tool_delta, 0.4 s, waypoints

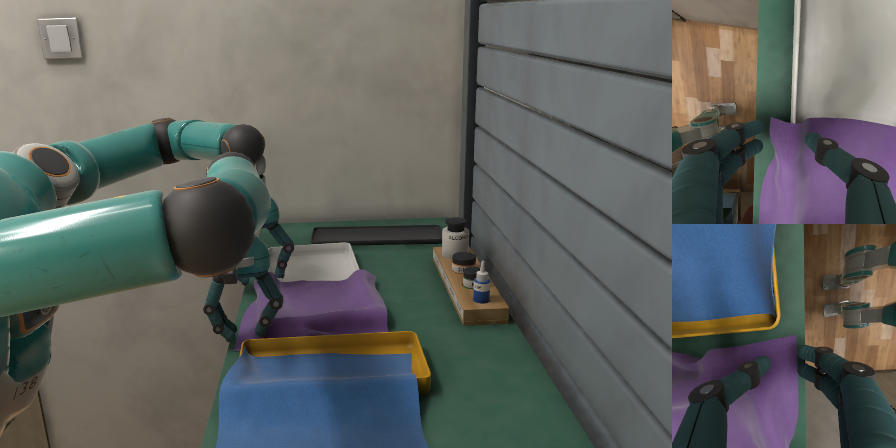R -152 449 884, 0 100 -1, -100 0 -1, 28, tips 0 -23 145, 12 22 147, -12 22 147. L -148 442 1086, 7 100 1, 100 -7 7, 45, tips 0 32 146, 12 -31 147, -12 -31 147. Base. Camera 477, -1 31 95, 100 3 0

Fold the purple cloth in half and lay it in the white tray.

R500500514500500500501t500500500i500500500m500500500 L500493522500500500501t500500500i500500500m500500500 B500500500
